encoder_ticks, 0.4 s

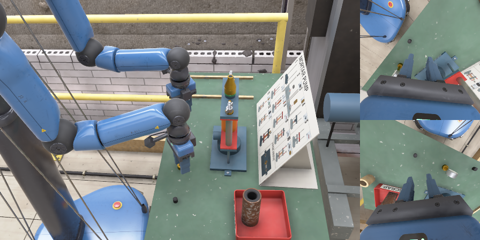R joints -10 4 96 0 -100 -15, 454 -150 156, 0 0 -100, -42 91 0, 34. L joints -15 5 93 0 -98 -49, 456 117 148, 0 1 -100, 89 45 0, 34. Torso joints 818. Base. Camera 521 -893 1048, -6 73 -68, 100 1 -8
1936,2092,3139,2050,911,1878,34,1879,2108,3103,2045,930,1496,34,818,0,0,2048

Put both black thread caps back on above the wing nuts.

1970,2047,2997,2049,1103,1874,34,1843,2061,2979,2048,1101,1802,34,818,0,0,2048
